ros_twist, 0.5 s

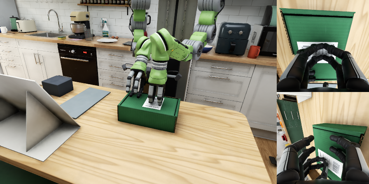R 519 -71 968, 70 2 -71, -71 -2 -70, 41, tips 19 -31 147, 18 26 146, -18 27 146, -18 -31 147. L 533 38 952, 4 0 -100, 100 3 4, 0, tips 19 6 145, 18 -3 145, -18 -5 144, -18 5 144. Base. Camera 1172 165 1309, -86 -28 -44, -32 95 3

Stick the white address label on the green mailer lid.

right_twist: {linear: {x: -0.001, y: 0.000, z: 0.000}, angular: {x: 0.00, y: 0.00, z: 0.00}}
right_gripper: {position: 0.052}
right_thumb: {thumb_x: 0.000, thumb_y: 0.000, thumb_z: 0.000}
right_index: {index_x: 0.000, index_y: 0.008, index_z: 0.002}
right_middle: {middle_x: 0.000, middle_y: 0.007, middle_z: 0.001}
right_ring: {ring_x: 0.000, ring_y: 0.000, ring_z: 0.000}
left_twist: {linear: {x: -0.101, y: -0.007, z: -0.002}, angular: {x: 0.00, y: 0.00, z: 0.00}}
left_gripper: {position: 0.000}
left_thumb: {thumb_x: 0.000, thumb_y: 0.000, thumb_z: 0.000}
left_index: {index_x: 0.000, index_y: 0.000, index_z: 0.000}
left_middle: {middle_x: 0.000, middle_y: 0.000, middle_z: 0.000}
left_ring: {ring_x: 0.000, ring_y: 0.000, ring_z: 0.000}
cmd_vel: {linear: {x: 0.000, y: 0.000}, angular: {z: 0.000}}
